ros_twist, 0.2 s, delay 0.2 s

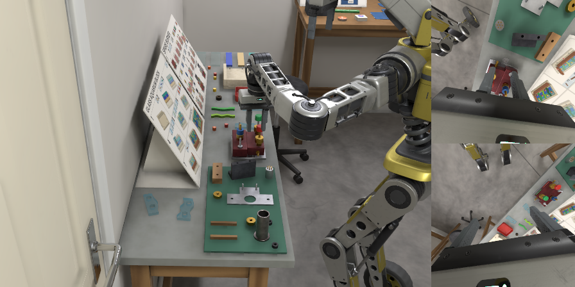R 339 36 363, 0 0 -100, 0 100 0, 110. L 353 364 137, 0 0 -100, 70 72 0, 34. Camera -366 1484 889, 53 -67 -52, -78 -62 1

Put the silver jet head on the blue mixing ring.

right_twist: {linear: {x: 0.000, y: 0.000, z: 0.000}, angular: {x: 0.00, y: 0.00, z: 0.00}}
right_gripper: {position: 0.110}
left_twist: {linear: {x: -0.138, y: 0.067, z: -0.115}, angular: {x: 0.00, y: 0.00, z: 0.00}}
left_gripper: {position: 0.034}
